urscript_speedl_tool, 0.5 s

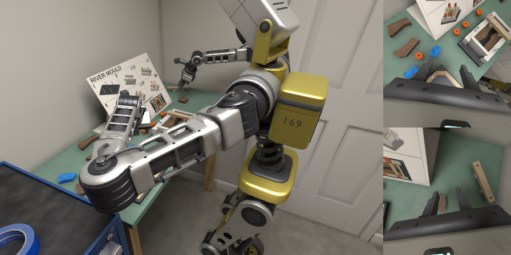R -59 536 1223, -46 87 18, 4 -19 98, 40. L -191 479 690, -11 81 58, 98 0 19, 65. Base. Camera 614, 1 55 83, 100 -2 0

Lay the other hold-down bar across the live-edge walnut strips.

speedl(in_tool([-0.012, 0.203, 0.067, 0.02, 0.05, -0.33]), a=5) # right
rq_move(156) # right
speedl(in_tool([0.000, 0.000, 0.000, 0.00, 0.00, 0.00]), a=5) # left
rq_move(105) # left
set_base([0.000, 0.000, 0.000])
